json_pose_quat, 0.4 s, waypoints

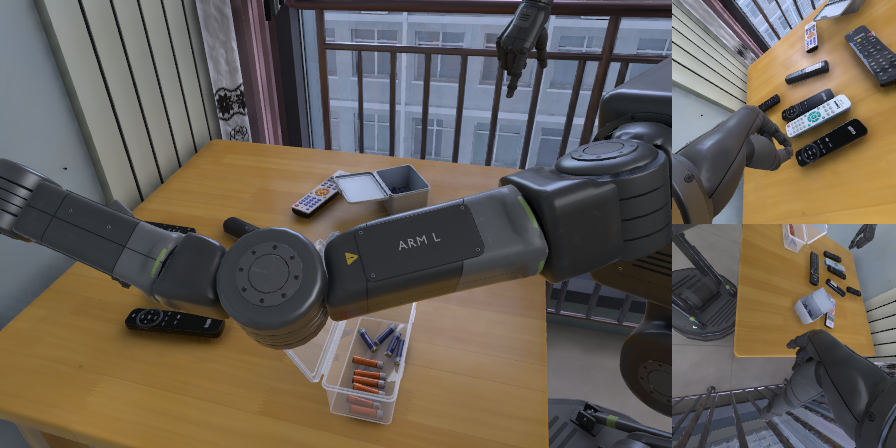R 449 -269 188, 0 -26 -97, -1 97 -26, 72, tips 15 -12 123, 15 106 124, 6 43 74, -10 40 66, -21 39 60. L 543 563 100, 0 0 -100, -65 76 0, 0, tips 15 -41 124, 17 -52 126, 6 -44 68, -10 -41 60, -21 -40 55. Base. Camera -92 687 573, 64 -51 -58, -65 -76 -5
{"right": {"position": [0.449, -0.269, 0.188], "rotation": [0.003, 0.003, -0.991, 0.131], "gripper": 0.072, "thumb": [0.015, -0.012, 0.123], "index": [0.015, 0.106, 0.124], "middle": [0.006, 0.043, 0.074], "ring": [-0.010, 0.040, 0.066], "little": [-0.021, 0.039, 0.060]}, "left": {"position": [0.543, 0.563, 0.100], "rotation": [0.000, 0.345, -0.939, 0.001], "gripper": 0.000, "thumb": [0.015, -0.041, 0.124], "index": [0.017, -0.052, 0.126], "middle": [0.006, -0.044, 0.068], "ring": [-0.010, -0.041, 0.060], "little": [-0.021, -0.040, 0.055]}, "base": [0.000, 0.000, 0.000]}

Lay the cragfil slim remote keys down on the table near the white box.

{"right": {"index": [0.016, 0.106, 0.124]}, "left": {"position": [0.544, 0.563, 0.062], "gripper": 0.036, "thumb": [0.015, -0.013, 0.124], "index": [0.015, -0.080, 0.125], "middle": [0.006, -0.044, 0.074], "ring": [-0.010, -0.040, 0.066], "little": [-0.021, -0.039, 0.059]}}
